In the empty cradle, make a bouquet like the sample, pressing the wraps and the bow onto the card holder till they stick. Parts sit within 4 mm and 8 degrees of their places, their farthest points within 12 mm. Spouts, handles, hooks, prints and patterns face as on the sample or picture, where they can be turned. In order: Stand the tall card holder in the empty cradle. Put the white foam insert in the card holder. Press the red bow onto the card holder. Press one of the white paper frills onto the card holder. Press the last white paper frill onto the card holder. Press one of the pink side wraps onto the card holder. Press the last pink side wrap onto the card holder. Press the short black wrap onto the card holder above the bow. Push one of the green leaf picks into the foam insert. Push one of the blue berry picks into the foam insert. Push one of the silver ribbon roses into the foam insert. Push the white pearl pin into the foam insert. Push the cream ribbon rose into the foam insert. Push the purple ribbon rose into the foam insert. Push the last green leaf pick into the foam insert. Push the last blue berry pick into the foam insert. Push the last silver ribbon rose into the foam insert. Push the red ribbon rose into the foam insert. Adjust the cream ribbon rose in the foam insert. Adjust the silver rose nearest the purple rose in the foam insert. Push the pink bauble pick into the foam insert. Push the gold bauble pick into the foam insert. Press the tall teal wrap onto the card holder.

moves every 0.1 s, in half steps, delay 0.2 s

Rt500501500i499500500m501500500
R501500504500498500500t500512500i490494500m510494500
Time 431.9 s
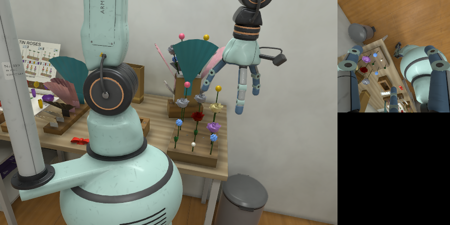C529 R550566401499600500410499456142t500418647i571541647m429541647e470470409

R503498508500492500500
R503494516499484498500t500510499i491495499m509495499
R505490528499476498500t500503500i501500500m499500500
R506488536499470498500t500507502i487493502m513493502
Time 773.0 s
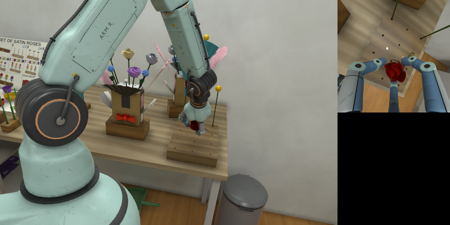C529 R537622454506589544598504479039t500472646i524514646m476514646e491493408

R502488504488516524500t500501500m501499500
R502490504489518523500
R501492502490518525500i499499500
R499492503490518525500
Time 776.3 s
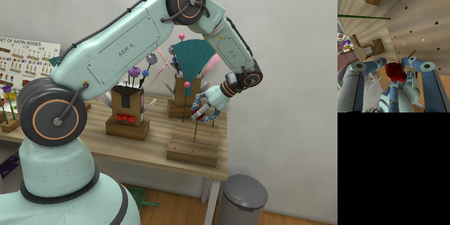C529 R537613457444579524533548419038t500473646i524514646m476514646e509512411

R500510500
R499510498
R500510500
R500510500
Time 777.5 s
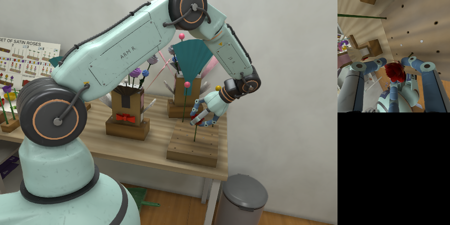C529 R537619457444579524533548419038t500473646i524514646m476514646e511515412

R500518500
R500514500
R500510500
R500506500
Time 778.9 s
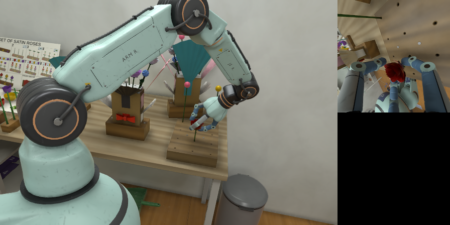C529 R537624457444579524533548419039t500472646i524514646m476514646e513518413

Rt500494500i505503500m495503500
hold
hold
Rm499500500
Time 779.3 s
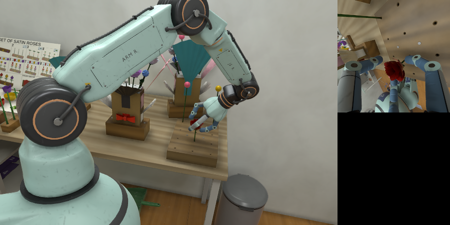C529 R537624457444579524533548419057t500463646i532519646m469519646e513518413

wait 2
R500500500499498498500
R500500500501494497500
R500498500501488493500
R500498500501482488500
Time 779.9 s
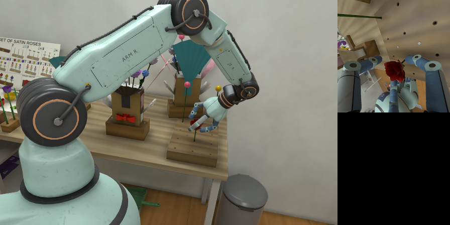C529 R537624457444580523534547419059t500462646i533519646m467519646e512518413

R500498500502476486500
R500498500503472483500
R501496502503472483500
R500496500502472481500
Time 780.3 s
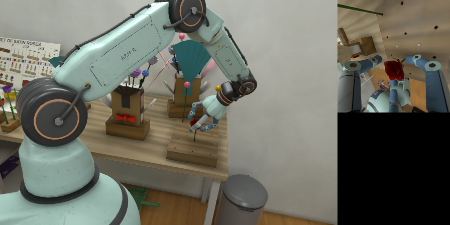C529 R537624457448584517548545425059t500462646i533519646m467519646e510517414

R498498501503470480500
R498498501504472482500
R500498500503472483500
R500496500502472481500
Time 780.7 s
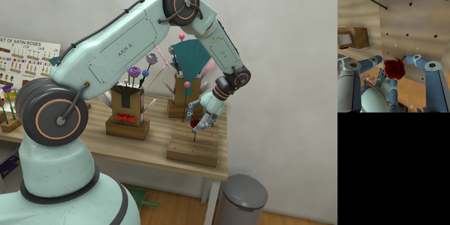C529 R538623457457590509569539439059t500462646i533519646m467519646e506513416

R500496500502472481500
R500496500503470483500
R497498499503472483500
R497498499502472481500
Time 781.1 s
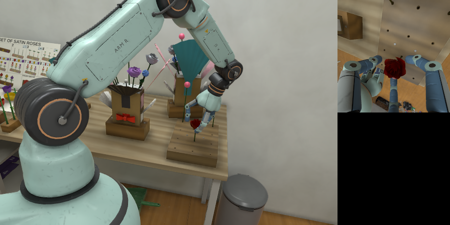C529 R538623457467594503583531453059t500462646i533519646m467519646e501509417

R499498498502472481500
R500496500503472483500
R500498500503472483500
R500498500503472483500
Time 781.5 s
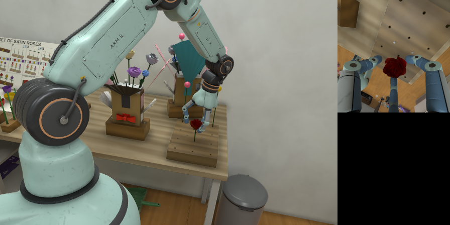C529 R538622456481598499595518476059t500462646i533519646m467519646e496505418

R497498499503474483500
R499498498503480487500
R500500500502486490500
R500500500501490493500
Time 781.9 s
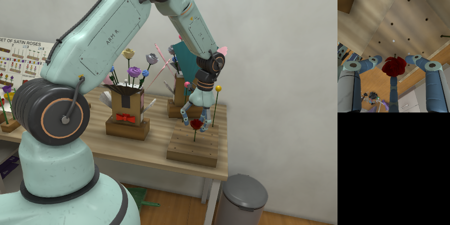C529 R538622456494600499600506497059t500462646i533519646m467519646e491501418

hold
R500500500499498498500
R500500500
hold
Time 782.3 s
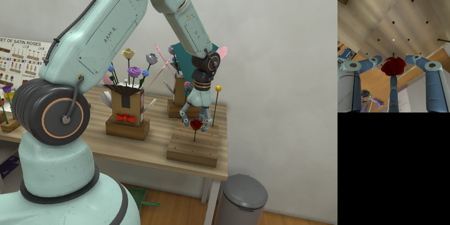C529 R539622456500600499600501505059t500462646i533519646m467519646e489499417

hold
hold
Rt500511500i490494500m510494500
hold
Rt500511500i490494500m510494500
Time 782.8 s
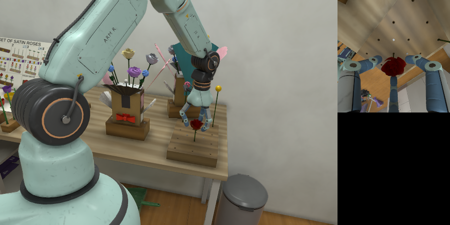C529 R539622456500600499600500506059t500462646i533519646m467519646e489499417

Rt500500499i498499499m502499499
Rt500500499
hold
hold
Rm501500500
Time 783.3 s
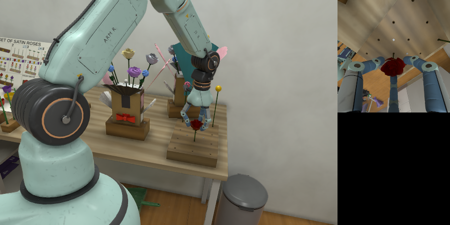C529 R539622456500600499600500505048t500468647i529517647m472516647e489499418

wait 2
R500488500
R500472500
R500454500
R499442503500498500500i499499500
R496434511500490500500
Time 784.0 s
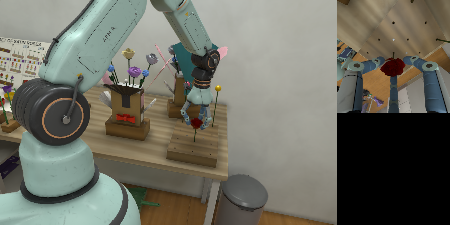C529 R539619456500600499600500505048t500468646i528517646m472516647e488498417

R494428519500482500500m502499499
R489416528500476500500i498499500
R485406532500470500500
R481402532500466500500
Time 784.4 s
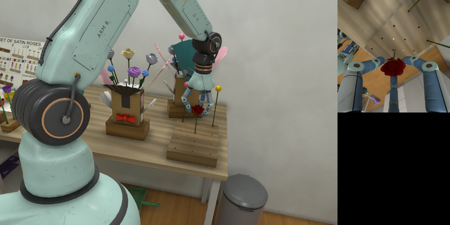C529 R538607458500600499599500511048t500468646i528516647m472516647e483492413

R474402529499464498500m501499500
R471402526499464498500
R467400523499464498500
R463402519496464497500
